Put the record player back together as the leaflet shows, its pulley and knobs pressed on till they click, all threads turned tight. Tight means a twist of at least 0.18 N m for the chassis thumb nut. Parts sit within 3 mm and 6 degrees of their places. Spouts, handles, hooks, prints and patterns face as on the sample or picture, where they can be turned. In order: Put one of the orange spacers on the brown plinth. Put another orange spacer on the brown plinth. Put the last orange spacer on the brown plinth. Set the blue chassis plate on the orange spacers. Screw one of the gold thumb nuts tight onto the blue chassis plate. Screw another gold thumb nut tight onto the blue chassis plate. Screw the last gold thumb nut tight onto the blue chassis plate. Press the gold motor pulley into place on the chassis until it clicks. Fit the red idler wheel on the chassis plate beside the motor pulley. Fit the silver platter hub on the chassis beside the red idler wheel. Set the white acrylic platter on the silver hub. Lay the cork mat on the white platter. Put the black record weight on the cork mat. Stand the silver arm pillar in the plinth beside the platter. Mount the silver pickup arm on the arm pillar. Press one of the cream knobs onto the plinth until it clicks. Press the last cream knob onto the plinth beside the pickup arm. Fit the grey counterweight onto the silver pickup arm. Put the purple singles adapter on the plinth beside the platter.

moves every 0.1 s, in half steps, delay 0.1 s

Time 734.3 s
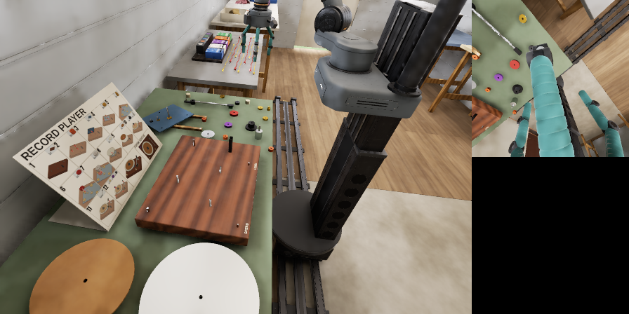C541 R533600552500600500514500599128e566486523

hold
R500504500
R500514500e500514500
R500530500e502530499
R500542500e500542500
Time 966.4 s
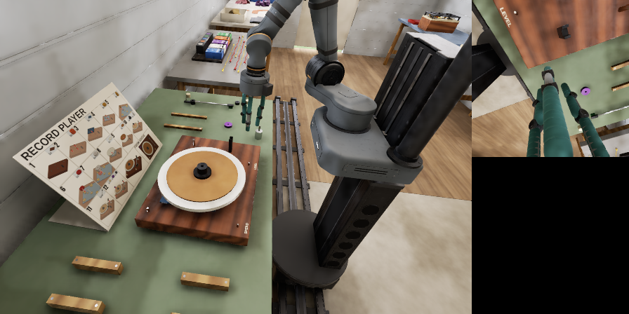C541 R525631453500600499403499477048e563512457

R557532590e533518548
R545524571
R528516547
R513508525
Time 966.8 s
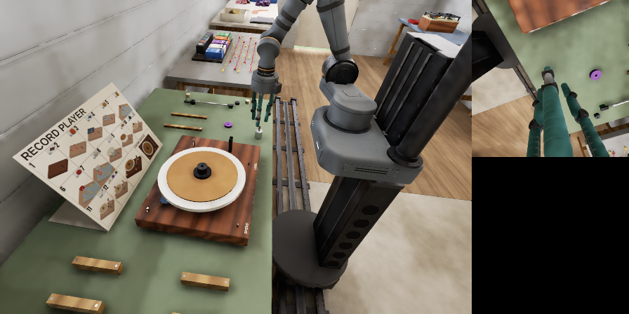C541 R536638470500600499403499477048e568515466

hold
hold
hold
R498514501
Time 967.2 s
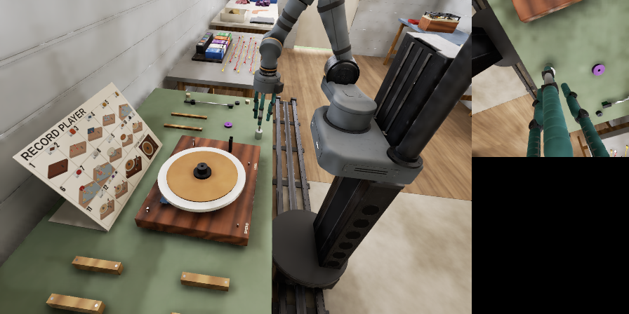C541 R537638472500600500403500477048e568515466

R498530501
R499548498
R499562498
R500564500
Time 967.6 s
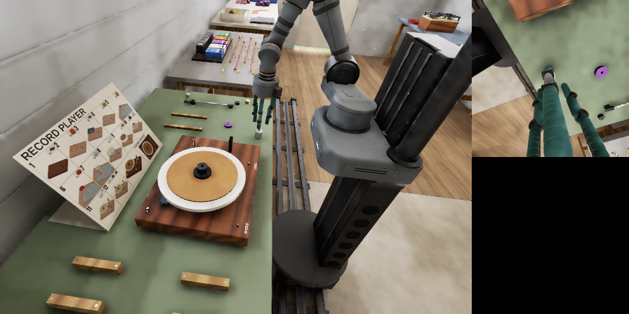C541 R536646472500600500403500477048e559520467

R500558500
R500540500
R500522500500500500460
R500510500500500500460
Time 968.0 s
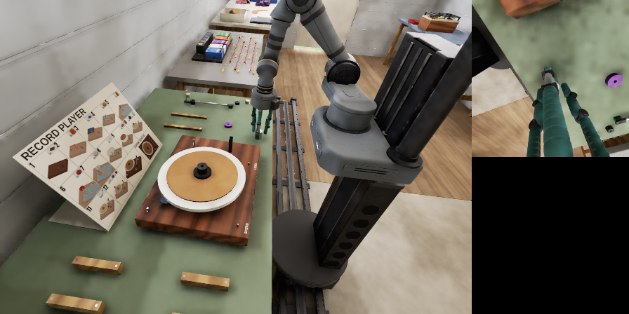C541 R536657472500600500403500477048e552527469

R500504500500500500460
R500502500500500500460
R500500500500500500465
hold
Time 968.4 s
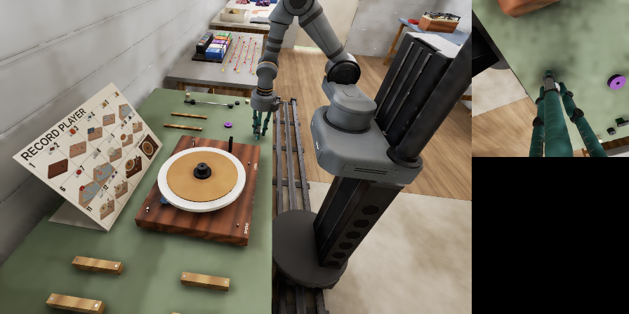C541 R536658472500600500403500477031e551527469

hold
hold
hold
R497482499
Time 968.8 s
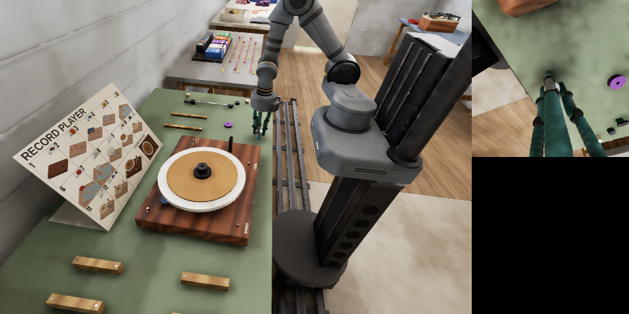C541 R536658472500600500403500477030e551527469

R492462496
R473446484
R448440470
R425452457500500500500
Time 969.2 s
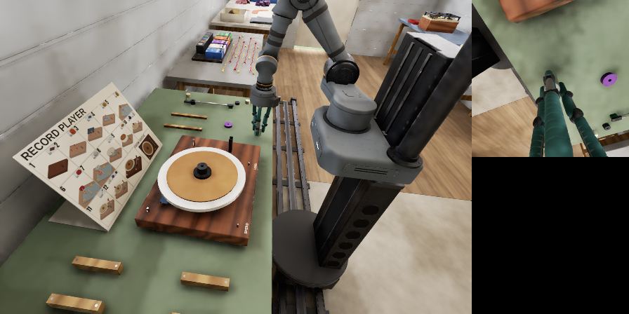C541 R532649470500600500403500477030e556520465

R414468451
R409476450
R409478450
R409478448
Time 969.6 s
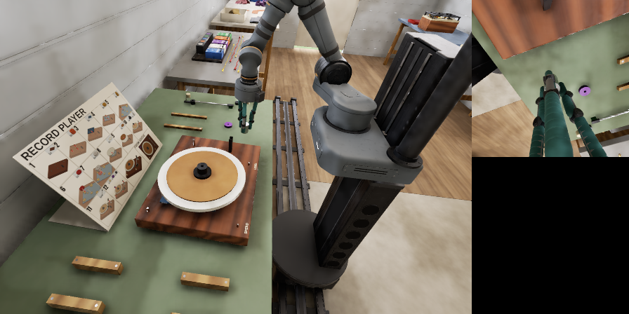C541 R514642460501600500403500477029e547520458

R409476448
R411476450e457520471
R411478450e455520470
R411478450
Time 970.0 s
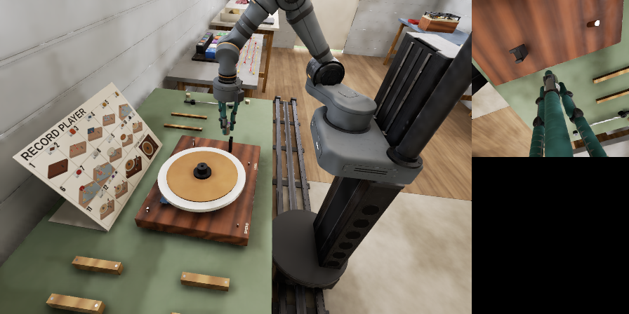C541 R495637448501600500403501477029e536524451

R409478448
R408482449
R414486451
R433492463
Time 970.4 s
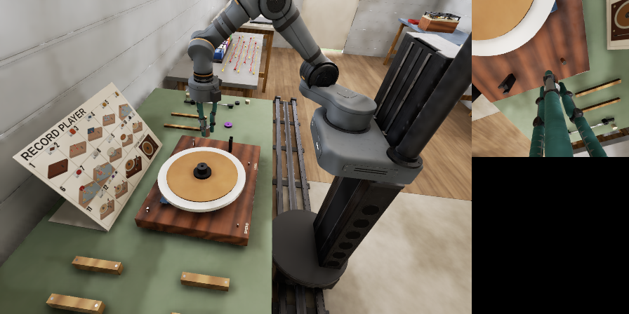C541 R475632437501600499403501477030e523529443

R455496476
R477498489
R492498496
hold
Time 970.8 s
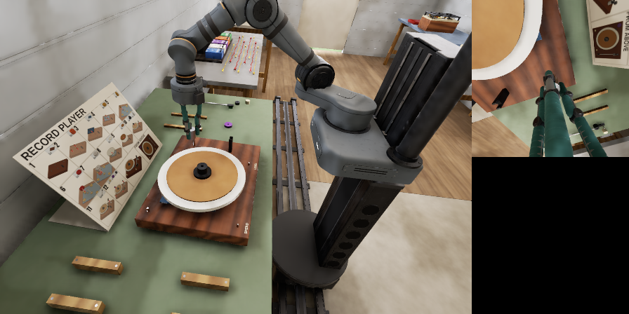C541 R467632433500600500403500477030e519532441

hold
hold
R503504509
R509508518
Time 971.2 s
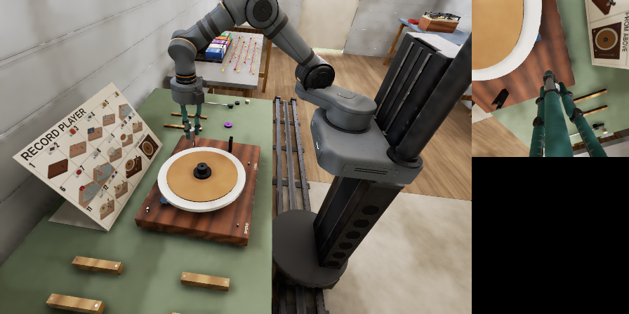C541 R467632433500600500403500477030e519531441

R509510520
R505510513
R502512506
R501514502
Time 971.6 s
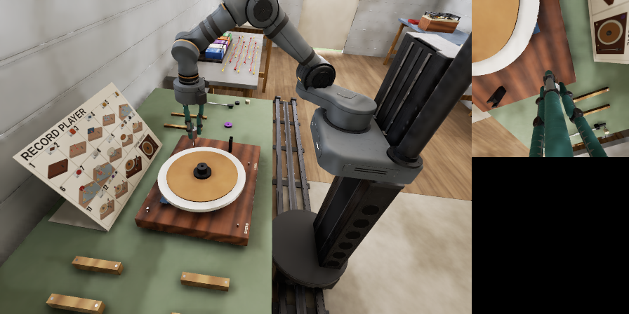C541 R468634436500600499403500477030e520532443

R500514500
R500512500
R500512500
R500512500
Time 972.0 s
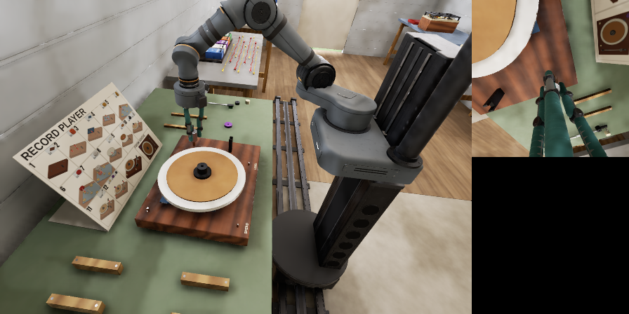C541 R468637436500600499403500477030e519533443

R500508500
hold
hold
R500512500
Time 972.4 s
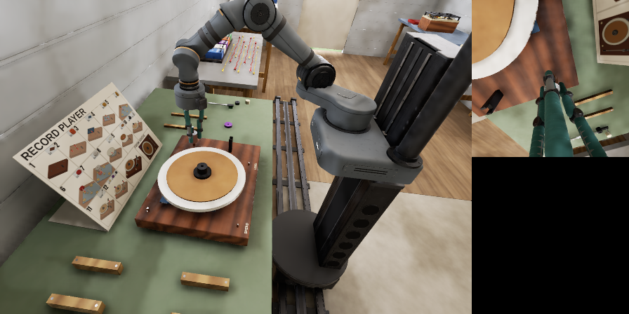C541 R468638436500600499403500477030e518534443

R500524500
R500528500
R500522500
R500512500
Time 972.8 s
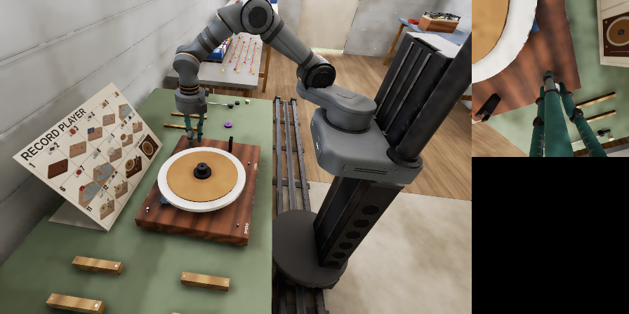C541 R468644436500600500403500477030e517536443

hold
hold
R500500500500500500512
hold
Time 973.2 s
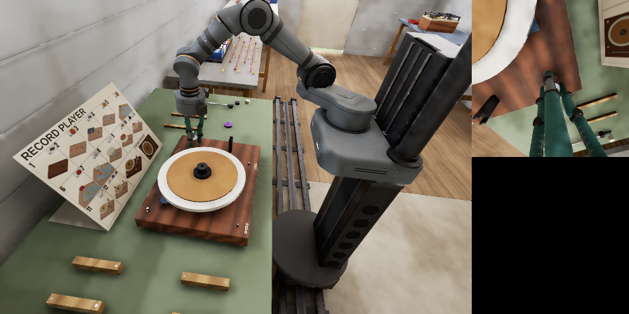C541 R468644436500600500403500477032e516537443

hold
hold
hold
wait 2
R500482500500498500500
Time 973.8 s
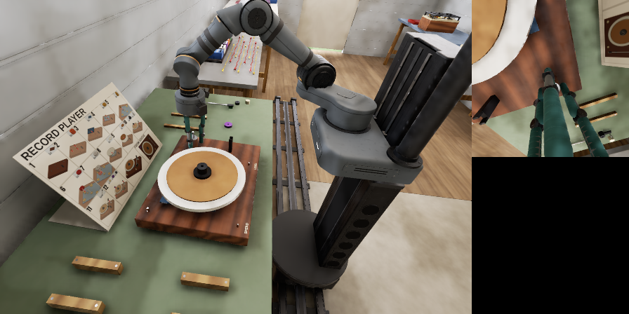C541 R468644436500600500403500477042e516537443

R499460498
R496434500500492500500
R484422502500486500500
R455444504500484500500
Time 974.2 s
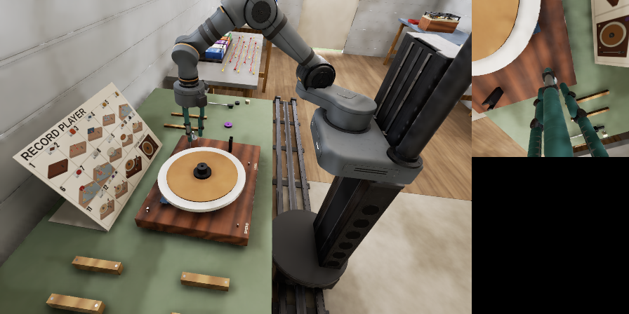C541 R467631437499600499404499472042e519531443

R431482504502486499492
R439514503501490497500
R465528502500492500500
R488520502
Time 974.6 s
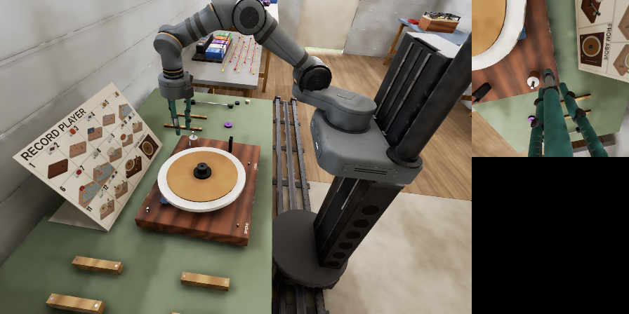C541 R456632437501600500407501464034e511537441

hold
hold
hold
hold
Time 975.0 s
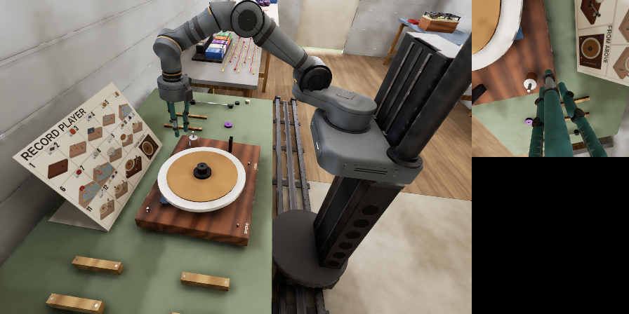C541 R455632437500600500407500463034e511538441

hold
B500497500
B500491500
B500482500
B500472500
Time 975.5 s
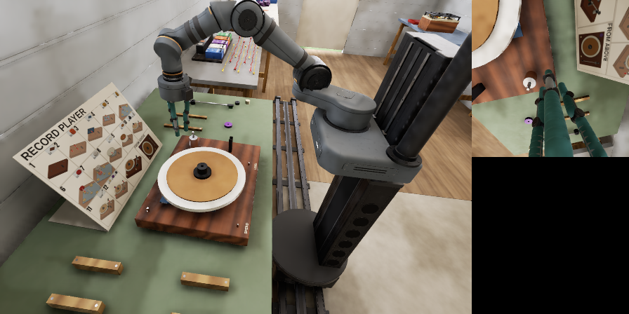C541 R456632440500600500407500463034e511538445

B500463500
B500455500
B500448500
B500443500
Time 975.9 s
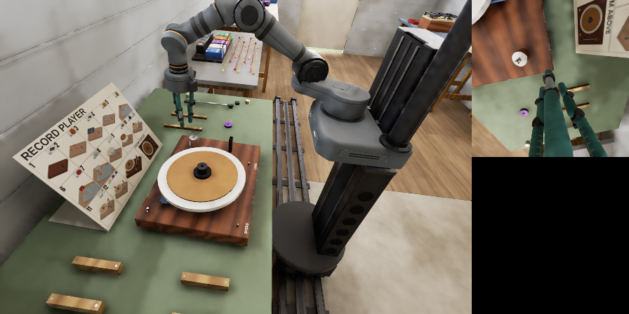C541 R458632459500600500407500463034e514538463

B500438500
B500434500
B500431500
B500430500
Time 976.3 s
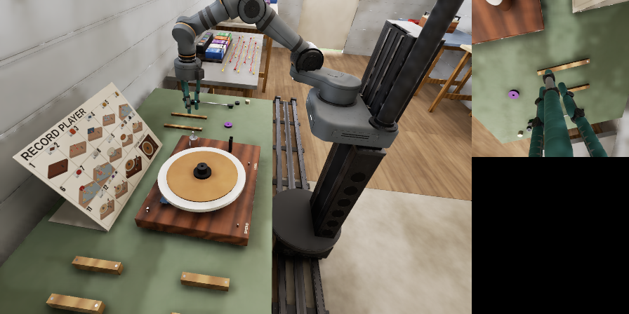C541 R462632483500600500407500463034e516538484

B500431500
B500433500
B500435500
B500440499
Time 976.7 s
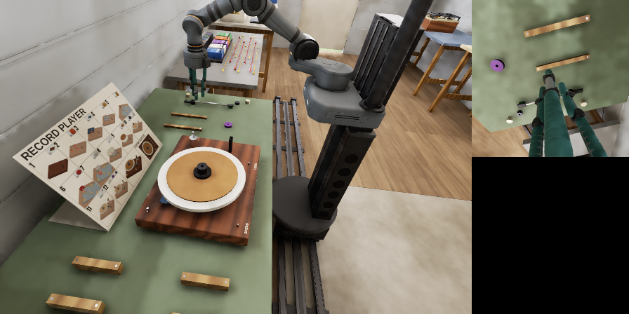C541 R466632516500600499407499463034e521538520

B500446499
B500452500
B500459500
B500468500
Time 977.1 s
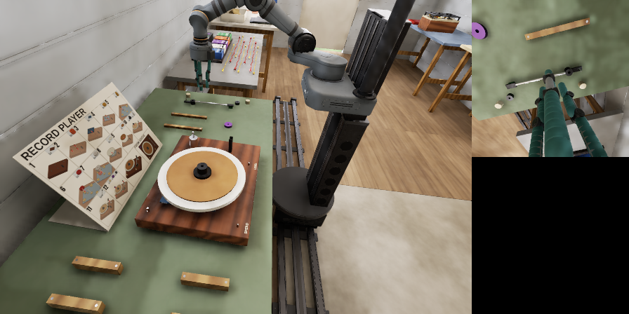C541 R469632538500600499407499463034e524538542

B500477500
B500487500
hold
hold
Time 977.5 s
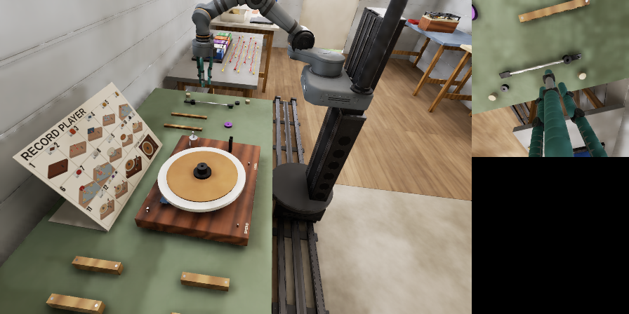C541 R470632545500600499407499463034e525538548

R501516497 B500500500
R501534497
R500560500
R501576497
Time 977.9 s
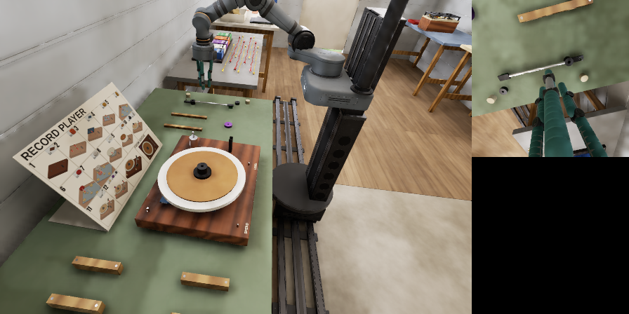C541 R470639544500600500407500463034e524541548

R502568495
R501544497
R500520500
hold
